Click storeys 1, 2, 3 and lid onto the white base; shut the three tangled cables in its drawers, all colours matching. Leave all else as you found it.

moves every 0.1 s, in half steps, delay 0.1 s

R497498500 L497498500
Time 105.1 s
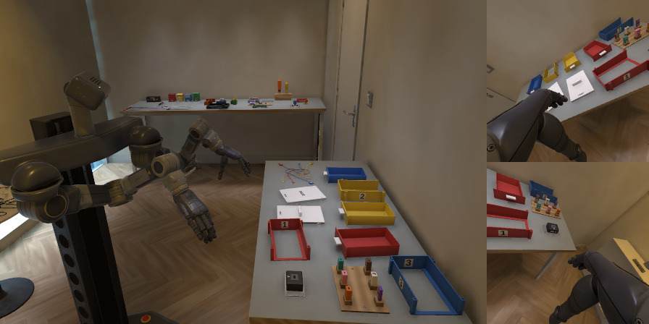C521 R463647476505600507571501429096t515488623i521606624m504606625r487607622l472604602e381634521 L488637560507600494400506494096t515512623i521394624m504394625r487393622l472396602e429639612

R497494500 L497494500
R496482498e500484500 L497480500e500484500
R497466497e500468500 L497466497e499468499
R497454500e500456500 L497454497e500456500
R497448500e503452500 L496446498e504450502
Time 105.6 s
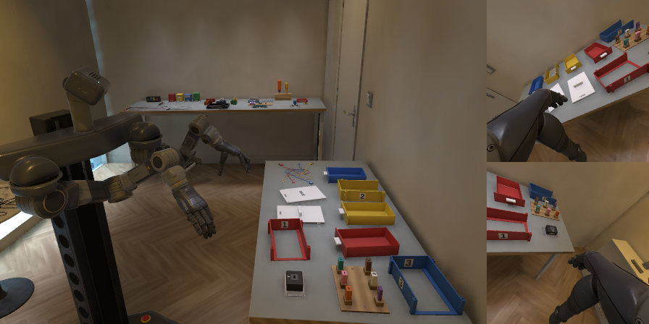C521 R463641476505600507571501429096t515488623i521606624m504606625r487607622l472604602e381630521 L488631560507600493400506494096t515512623i521394624m504394625r487393622l472396602e429635612

R497450500e503454500 L497448500e503454500
R499454499e500456500 L497454500e500458500
R499458499e500458500 L497458500e497460500
R497460500e500460500 L497458500e497460500
R496466498e497464500 L496466498e493468498
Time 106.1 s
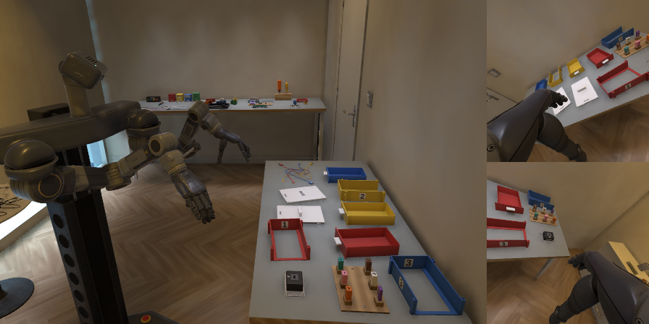C521 R464628476505600507571501429096t515488623i521606624m504606625r487607622l472604602e382617521 L488618560506600493400506494096t515512623i521394624m504394625r487393622l472396602e430622613

R496480498e494476500 L496480498e490480498
hold
hold
hold
hold
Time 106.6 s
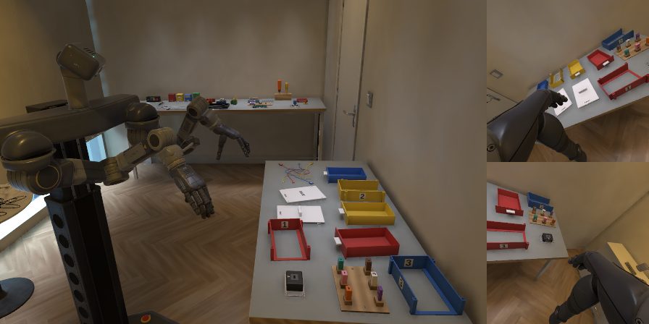C521 R463625476505600507571501429096t515488623i521606624m504606625r487607622l472604602e381612521 L488615560506600493400506494096t515512623i521394624m504394625r487393622l472396602e429617612

hold
R497496500
R499494499
R503492497500498497500
R506488497500496494500e510504493
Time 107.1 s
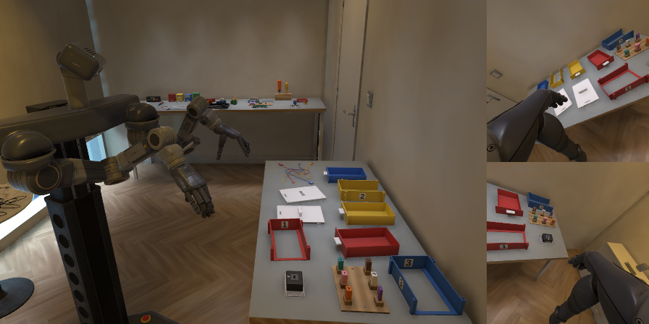C521 R464624476505600507571501430096t515488623i521606624m504606625r487607622l472604602e381611521 L488615560507600493400506494096t515512623i521394624m504394625r487393622l472396602e429617612

R510484496502494493500e515510489
R513480496502492493500e519510488
R517474495502490490500e523506487
R520468495500486489500e525510485
R520464495499484487500e526512481
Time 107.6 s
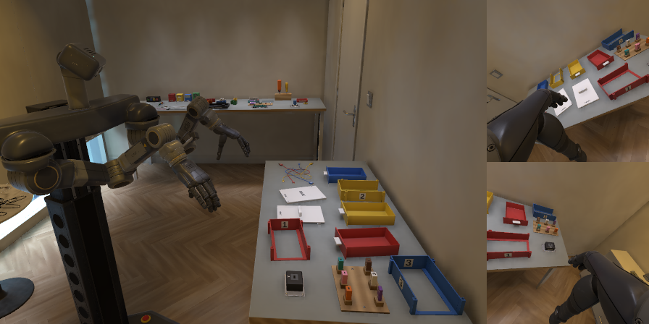C521 R469619475512599508576496435096t515488623i521606624m504606625r487607622l472604602e386613519 L488615560507600493400506494096t515512623i521394624m504394625r487393622l472396602e429617612

R521460494498484486500e528516477
R521456494496480484500e532514473
R523452495495476483500e534516471
R523448498491474481500e535516467
R520448501488472481500e537516463
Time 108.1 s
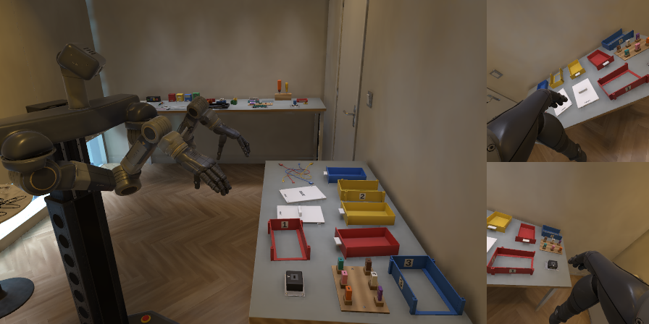C521 R476607474525597508586482452096t515488623i521606624m504606625r487607622l472604602e394617512 L488615560507600493400506494096t515512623i521394624m504394625r487393622l472396602e429617612

R517446503484470480500e537520457
R515446508481466479500e537522452
R511450512477462481500e536520448
R507456516472460482500e535520443
R502464520468458483500e533522439
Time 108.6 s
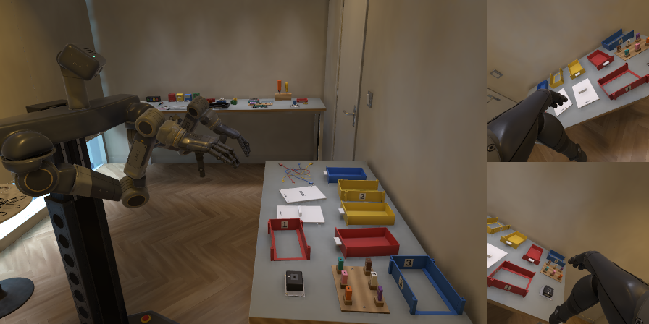C521 R481593476539592501591462483096t515488623i521606624m504606625r487607622l472604602e405622500 L488615560507600493400506494096t515512623i521394624m504394625r487393622l472396602e429617612

R498470524464456485500e531522433
R493478525459454486500e527520429
R491488522458452487500e524518426
R488498517457452489500e523518419
R488502505459456489500e520514410
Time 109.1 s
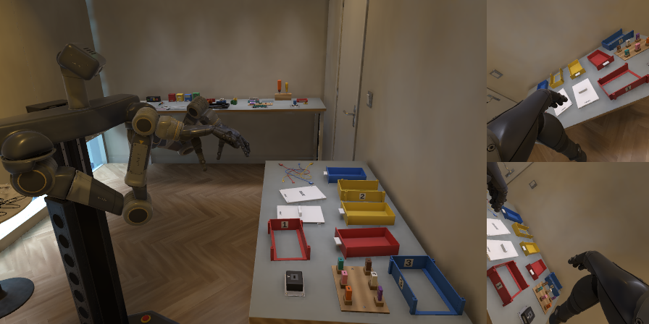C521 R482586483555582487578455543096t515488623i521606624m504606625r487607622l472604602e413628481 L488615560507600493400506494096t515512623i521394624m504394625r487393622l472396602e429617612

R491502487464464490500e516508409
R493498469469472490500e513502408
R495492450475480491500e510496406
R497486438481488491500e505492403
R497484429483492491500e496488402
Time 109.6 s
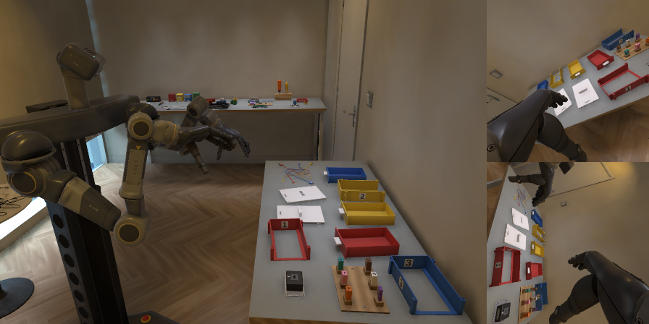C521 R481586475567571479557468575096t515488623i521606624m504606625r487607622l472604602e417629455 L488615560507600493400506494096t515512623i521394624m504394625r487393622l472396602e429617612

R493486425485496492500e488488402
R489490423483496494500e481486400
R483496423485496495500e471490404 L497498500
R479502424485496498500e462488407
R474506425484496501500e454484409
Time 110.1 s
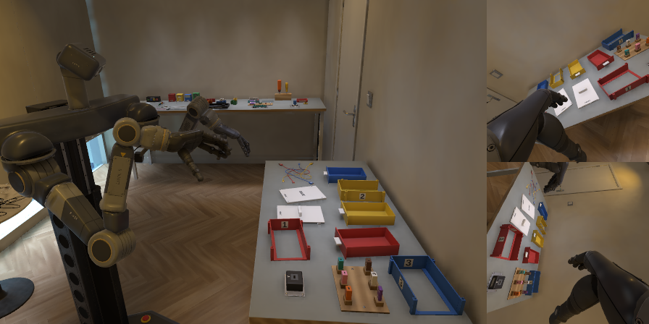C521 R479583456572563472552476582096t515488623i521606624m504606625r487607622l472604602e413626428 L488615560507600493400506494096t515512623i521394624m504394625r487393622l472396602e429617612

R470510427484498504500e445484412
R466516428487498507500e439482417
R462520429488498508500e432486424
R457524431490498510500e425486431
R454528433491500511500e419486439
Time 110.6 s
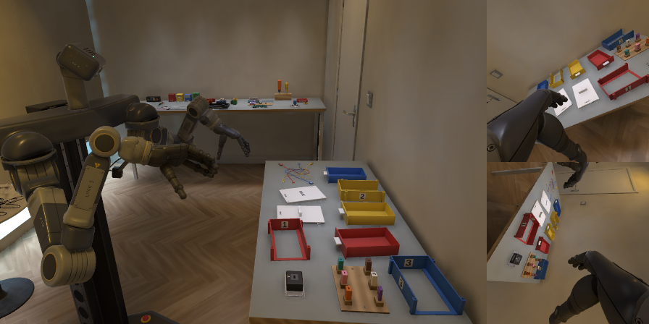C521 R471587436571562465551490586096t515488623i521606624m504606625r487607622l472604602e397622404 L488615560507600493400506494096t515512623i521394624m504394625r487393622l472396602e429617612

R450528437495500513500e414484446
R446530441498500513500e410484453
R444532446499500514500e409488461
R441532448501502516500e412484470
R439532453502502514500e412484478
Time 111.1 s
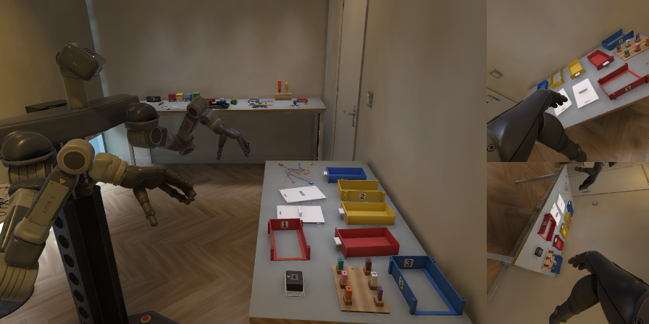C521 R457596418563568463551500586096t515488623i521606624m504606625r487607622l472604602e372618390 L488615560507600493400506494096t515512623i521394624m504394625r487393622l472396602e429617612

R439532458505502514500e410486485
R439530464507502513500e413484491
R440530468507502513500e415484497
R440530471509502513500e419484504
R440528477509500513500e423482509
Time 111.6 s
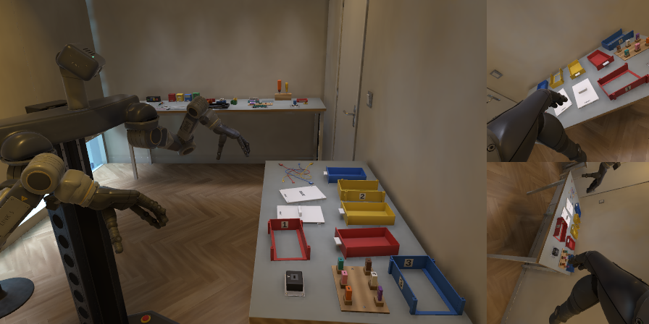C521 R439606406552578466552503585096t515488623i521606624m504606625r487607622l472604602e347614386 L488614559507600494400506494096t515512623i521394624m504394625r487393622l472396602e429617612

R441528481508498512500e426482511
R443526485510498510500e432480515
R445524488510496510500e436480516
R448522488511494509500e441478519
R451520491510494507500e445478521
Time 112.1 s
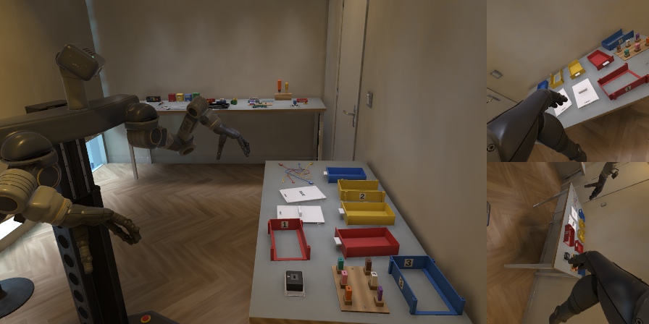C521 R424613402545585473550501586096t515488623i521606624m504606625r487607622l472604602e327609390 L488614559507600494400506494096t515512623i521394624m504394625r487393622l472396602e429617612

R454518494510494505500e451480521
R458516496511494503500e457482521
R463512496510496502500e461478520
R466510496508498503500e465484519
R470508498508498500500e472488517
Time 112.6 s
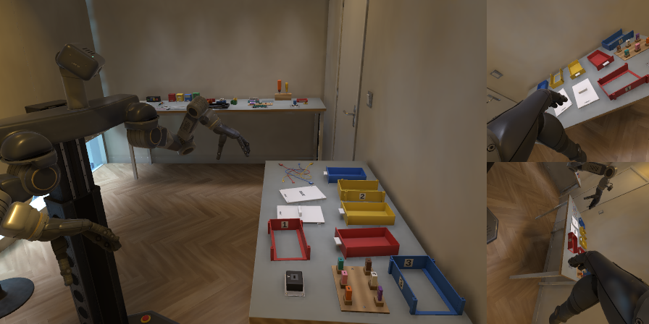C521 R412619401543589484546494589096t515488623i521606624m504606625r487607622l472604602e313603396 L488614559507600494400506494096t515512623i521394624m504394625r487393622l472396602e429617612

R475504499507498499500e477488516
R479504501506498500500e481488512
R483502499504498499500e487490509
R489502500e488494508
R493500501
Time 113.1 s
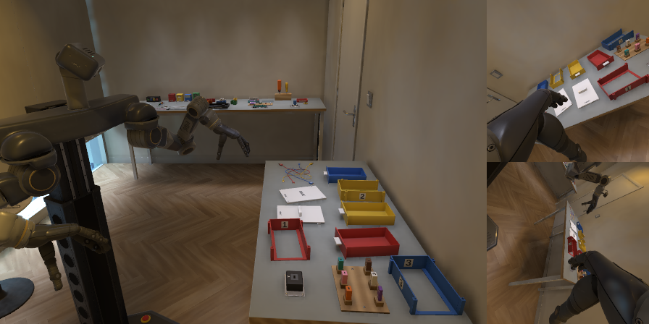C521 R406620400543590491544488589096t515488623i521606624m504606625r487607622l472604602e307601400 L488614559507600494400506494096t515512623i521394624m504394625r487393622l472396602e429617612

R496498501501500501500
hold
R499500501
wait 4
R497498503
hold
hold
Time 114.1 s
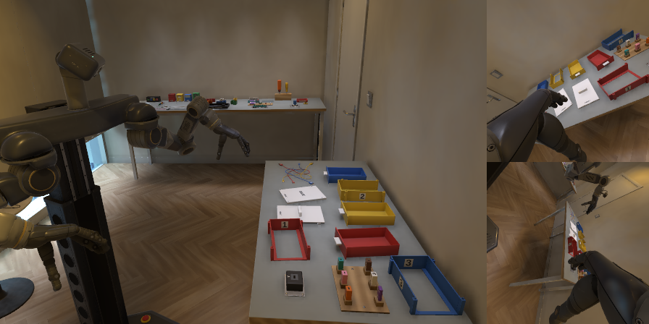C521 R405620400543590492544487589096t515488623i521606624m504606625r487607622l472604602e306600401 L488614559507600494400506494096t515512623i521394624m504394625r487393622l472396602e429617612

L506508486504502499500t500497501i500503501m500503500r500503500l500502501
L517520468509506497500t500489501i500511501m500512500r500512500l500509504
L529532449513510496500t500488501i500511501m500512500r500512500
L536542436514512495500t500488500i500512500m500512500r500512500
L539546428516512493500t500489500i500511500m500512500r500512500l501507503
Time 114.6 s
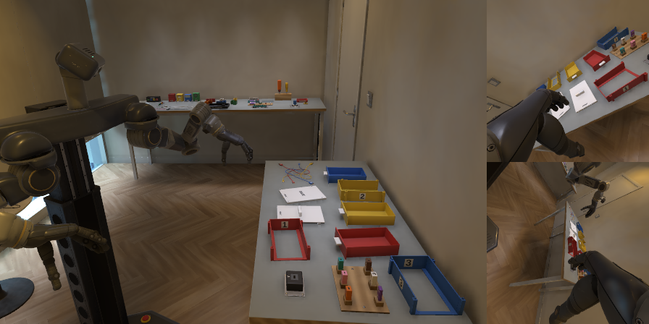C521 R405620401543590492544487589096t515488623i521606624m504606625r487607622l472604602e306600401 L492619553508600499400508499084t515503625i521404626m504404625r487403622l472403606e435616610

L541546426519512494500t500488500i500511500m500512500r500512500l501514503e565488464
L542548425519512494500t500487500i500511500m500512500r500512500l501520503e567486460
L542548425517514495500t500488500i500511500m500512500r500512500l500515501e564490454
L540548425517514495500t500490500i500512500m500511500r500511500l500504500e560494447
L541548426519512494500t500492500i500505500m500505500r500505500l500503500e557496441
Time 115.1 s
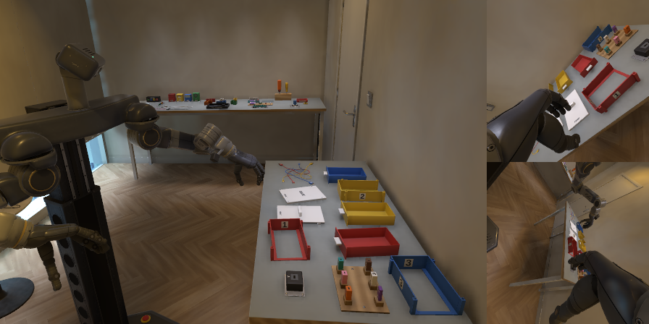C521 R405620401543590492544487589096t515488623i521606624m504606625r487607622l472604602e306600401 L506634531514598517402511514045t515483624i521423626m504423625r488423622l473424609e453614599

L541548426519512494500t500498500i500504500m500504500r500504500e555496435
L541548426516514493500t500501500m500501500e548496434
L541550426516514493500t500494499i500506499m500503499e542498434
L539552431516512493500t500498500i500501500m500501500
L530556444514510495500t500492498i500504499m500503499
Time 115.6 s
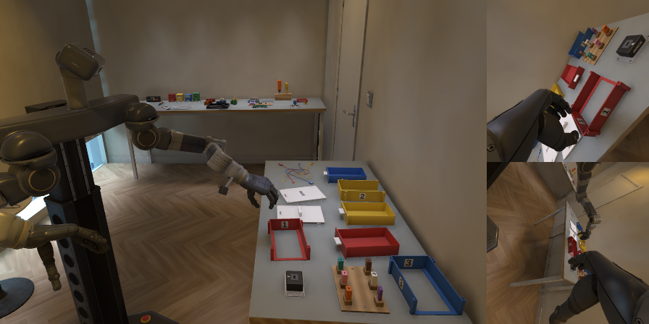C521 R405620401543590492544487589096t515488623i521606624m504606625r487607622l472604602e306600401 L518648510522592532405513529032t515477624i521431625m504429625r488429622l473426610e467613581

L520560463509508497500t500501500i500498500m500500501
R497498503 L511550482504504499500m500499500
L504534496
L500516503e499502501
L500504503
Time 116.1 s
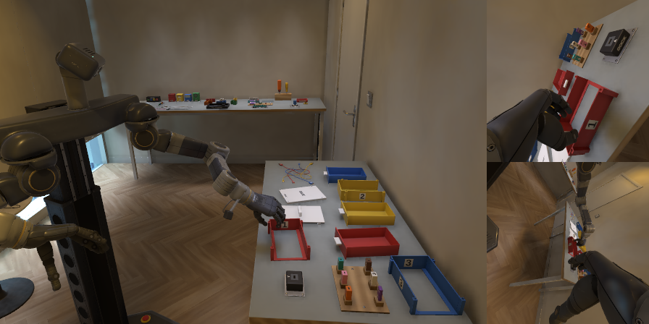C521 R405620400543590492544487589096t515488623i521606624m504606625r487607622l472604602e306600401 L522661503525590537407512534032t515477624i521429625m504429625r488429622l473426610e470617571

hold
L499500501
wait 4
L497498503
hold
L498498504
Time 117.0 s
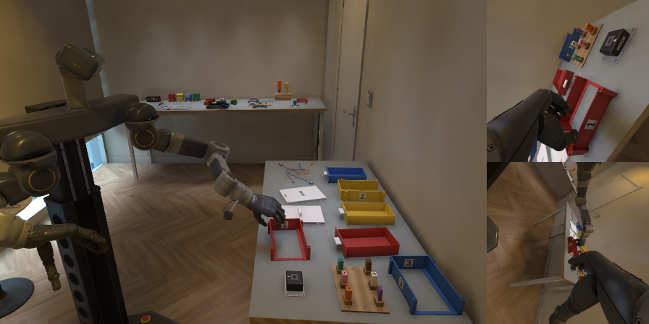C521 R405620400543590492544487589096t515488623i521606624m504606625r487607622l472604602e306600401 L522661503525590536407513534033t515477624i521429625m504429625r488429622l473426610e470617571

hold
hold
hold
L498518504t500496500i500504500m500504500r500505500l500504500
L496538507
L496550507i500504500m500504500r500505500l500504500
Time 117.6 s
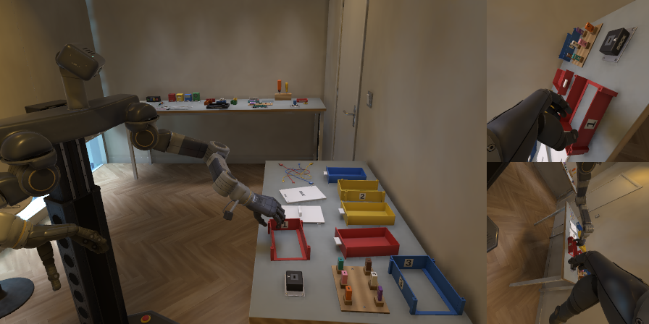C521 R405620400543590492544487589096t515488623i521606624m504606625r487607622l472604602e306600401 L522661503525590536407513534033t515477624i521429625m504429625r488429622l473426610e470617572

L498552504t500497500i500504500m500504500r500505500l500505500
L499546501t500497500i500504500m500504500r500505500l500505500e493514498
L499536501t500497500i500504500m500504500r500505500l500506500e496508498
L499520501t500497500i500504500m500505500r500505500l500506500
Lt500497500i500504500m500504500r500505500l500506500
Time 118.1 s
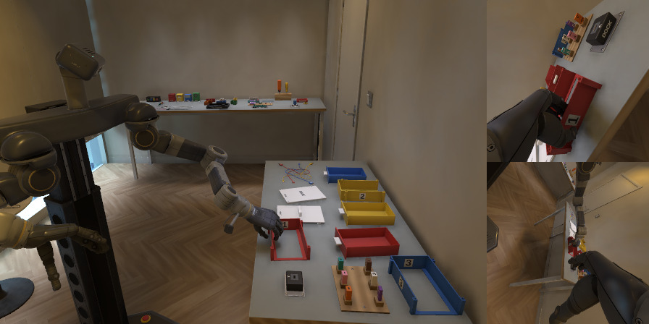C521 R405620401543590492544487589096t515488623i521606624m504606625r487607622l472604602e306600401 L522674504525590536407513534020t515471624i521436625m504436625r488437622l472434610e467622571

Lt500497500i500504500m500505500r500505500l500506500
Lt500496500i500505500m500505500r500505500l500506500
Lt500496500i500505500m500505500r500506500l500506500
Lt500496500i500505500m500505500r500505500l500505500
Lt500496500i500505500m500505500
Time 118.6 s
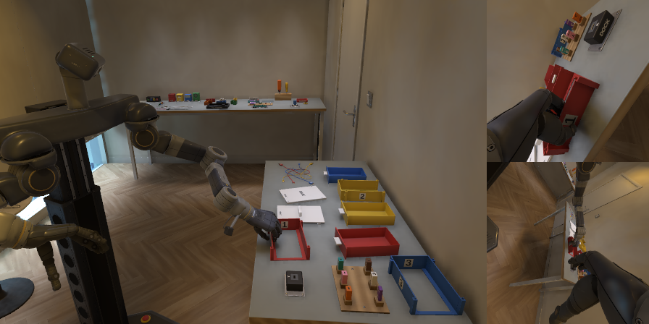C521 R405620400543590492544487589096t515488623i521606624m504606625r487607622l472604602e306600401 L522676504525590536407513534008t515466624i521443625m504444625r487446622l472444610e467623571

Lt499496500i500505500m500505500
Lt499496500i500501500
Lt502481493i499511495m500504498r500503500l500503500
Lt505463479i498521488m501508494
Lt508452465i498530482m501513491
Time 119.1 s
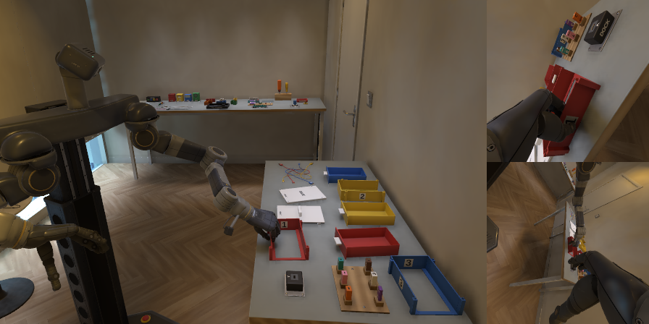C521 R405620400543590492544487589096t515488623i521606624m504606625r487607622l472604602e306600401 L522676504525590536407513534000t515462625i521446626m504449625r487450622l472448610e467623571

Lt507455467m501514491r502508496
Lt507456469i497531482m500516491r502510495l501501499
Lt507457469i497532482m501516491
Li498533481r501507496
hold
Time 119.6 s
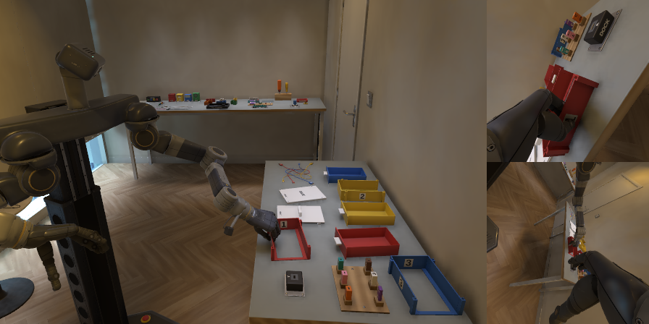C521 R405620400543590492544487589096t515488623i521606624m504606625r487607622l472604602e306600401 L522676504525590536407513534000t517458623i521445626m505449624r488453621l473451609e467623571

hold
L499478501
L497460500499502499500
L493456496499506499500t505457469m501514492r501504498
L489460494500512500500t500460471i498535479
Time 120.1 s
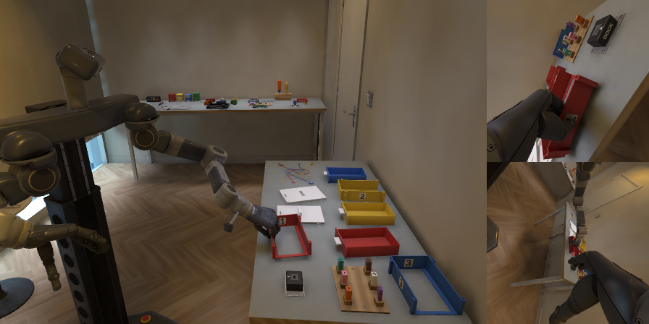C521 R405620400543590492544487589096t515488623i521606624m504606625r487607622l472604602e306600401 L522672504526590536407513534000t521456622i520445626m504451624r488455620l473451609e467622572

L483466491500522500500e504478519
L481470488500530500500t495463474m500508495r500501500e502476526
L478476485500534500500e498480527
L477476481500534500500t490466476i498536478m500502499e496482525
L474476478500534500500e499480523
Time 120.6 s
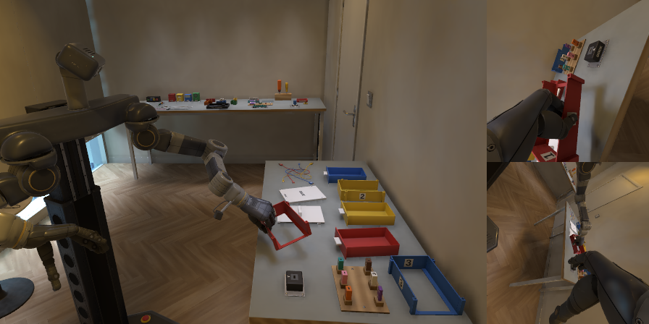C521 R405620401543590492544487589096t515488623i521606624m504606625r487607622l472604602e306600401 L518663500533590529417513554000t528451620i520445626m504458621r489458619l473451609e467616578

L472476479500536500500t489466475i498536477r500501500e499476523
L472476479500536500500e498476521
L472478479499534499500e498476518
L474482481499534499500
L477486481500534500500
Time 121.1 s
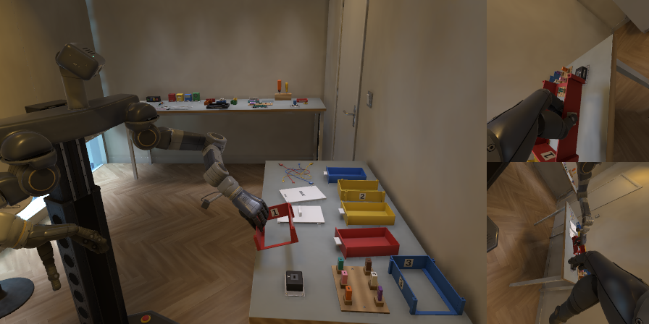C521 R405620400543590492544487589096t515488623i521606624m504606625r487607622l472604602e306600401 L511658494540590518437513577000t528451620i520445626m505457621r489459619l473451609e467610584

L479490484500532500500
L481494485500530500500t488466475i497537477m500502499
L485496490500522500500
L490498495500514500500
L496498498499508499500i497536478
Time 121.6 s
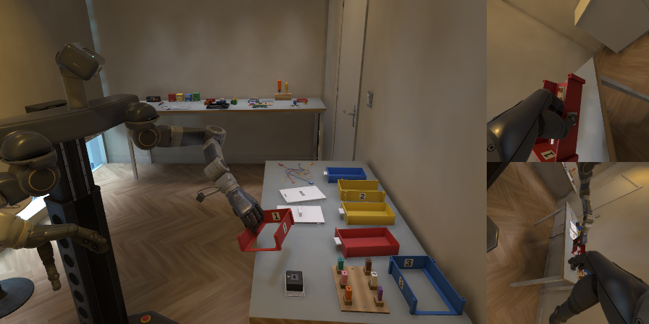C521 R405620401543590492544487589096t515488623i521606624m504606625r487607622l472604602e306600401 L506655488544590505465512593000t527451620i520445626m505457622r489459619l473451609e467604588

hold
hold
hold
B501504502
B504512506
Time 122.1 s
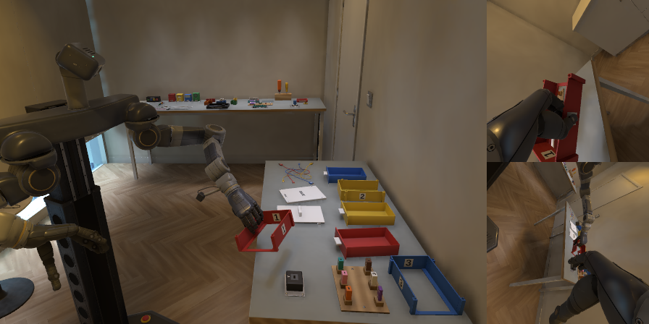C521 R405620401543590492544487589096t515488623i521606624m504606625r487607622l472604602e306600401 L505655487545589503468513594000t527451620i520445626m505457622r489459619l473451609e467603588

Lm500501499 B507520510
L504502507499500501500 B510528513
B512536517
B514543520
B516549523
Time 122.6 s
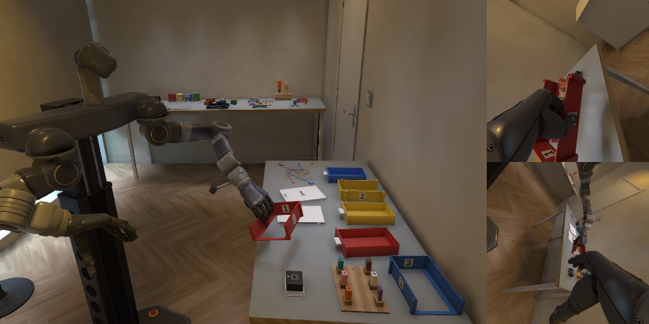C521 R422620413543590494539487591096t515488623i521606624m504606625r487607622l472604602e320600408 L518655505544590505463513592000t527451620i520445626m505456622r489459619l473451609e473603602

B518553525
B519557528
L500498503 B519561529
B520564530
B521564531
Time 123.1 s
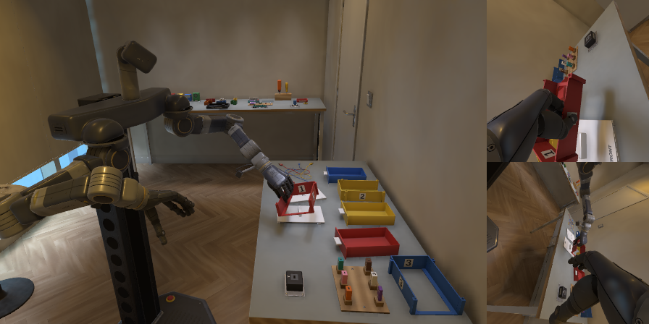C521 R452620440544590498531487594096t515488623i521606624m504606625r487607622l472604602e354600427 L539655540543590509455513588000t527451620i520445626m505456622r489459619l473451609e486603635

B521564531
B520563530
B520562529
B519558528
B517554526
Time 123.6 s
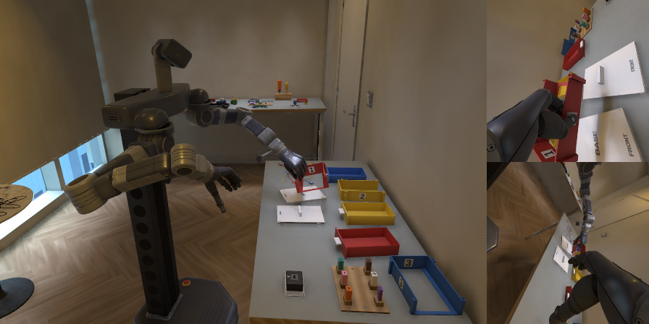C521 R489620482543590503518487597096t515488623i521606624m504606625r487607622l472604602e390600453 L562655593542590514444513582000t527451620i520445626m505456622r489459619l473451609e497603676

B516549523
B514543520
Lt488465474i497536477 B512536517
B510528514
B507521511
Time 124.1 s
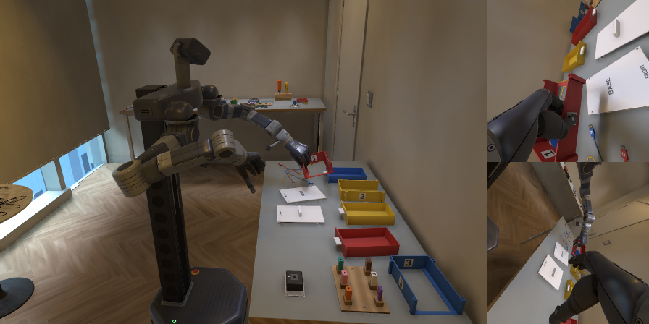C521 R509620511543590507510488599096t515488623i521606624m504606625r487607622l472604602e414600475 L573655627540590518437513577000t527451620i520445626m505456622r489459619l473451609e501603706

Li497535478 B504513507
hold
hold
hold
hold
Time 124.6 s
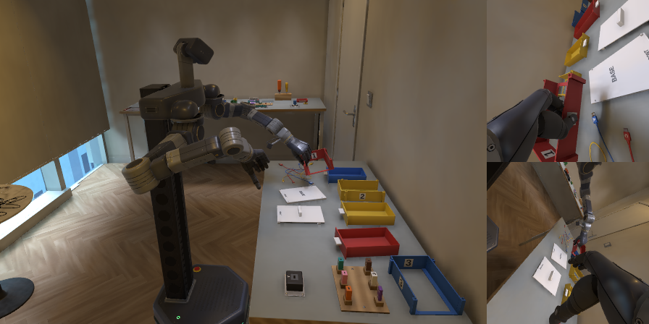C521 R513620516543590508509487599096t515488623i521606624m504606625r487607622l472604602e420600480 L575655633540590518436513576000t527451620i520445626m505456622r489459619l473451609e502603713

hold
hold
hold
hold
hold
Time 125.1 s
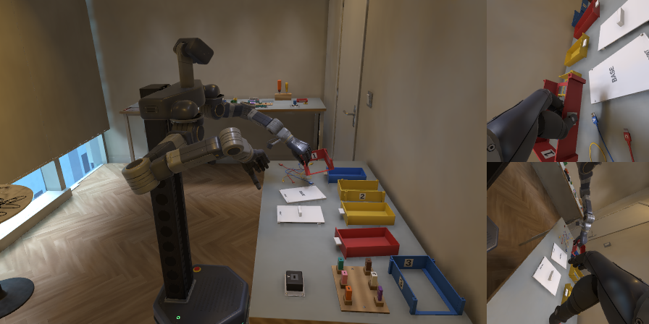C521 R513620516543590508509487599096t515488623i521606624m504606625r487607622l472604602e420600480 L575655633540590518436513576000t527451620i520445626m505456622r489459619l473451609e502603713

R511506517500496500500t500504501i500496501m500496500r500496500l500497502 L497488500499506499500
R527512535500490500500m500495500r500495500 L497480500500516497500
R543518555500486500500i500494501m500495500r500495500l500497502e564500481 L496476501500524497500
R556524569500484500500t500507500i500494500m500495500r500495500l500496502e583500480 L492474497500530497500
R560526576500482500500t500506500i500495500m500495500r500495500e594502484 L489480491499534496500
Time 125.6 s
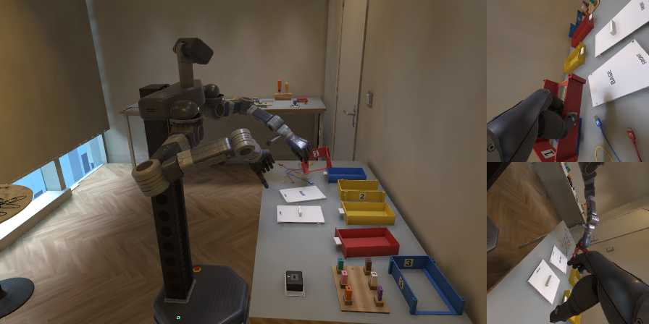C521 R520624525542590511501487599094t515492624i521600626m504601625r488601622l472601604e428600478 L574651632544589513448514584000t527451620i520445626m505456622r489459619l473451609e501596715

R560526576500480497500t500506500i500496500m500495500r500495500l500497501e602504492 L485488484499534496500
R561526577500480497500t500505500i500495500m500495500r500495500l500499501e606504500 L481498479497534497500
R561526577501480499500t500506500i500495500m500495500r500495500e609506508 L478508477497534497500e524418475
R557524570500482500500t500506500i500496500m500495500r500495500l501495503e600506516 L480516475499530496500e524452475
R551522564500484500500t500506500i500495500m500495500r500495500l500499500e591506522 L482520475499528496500
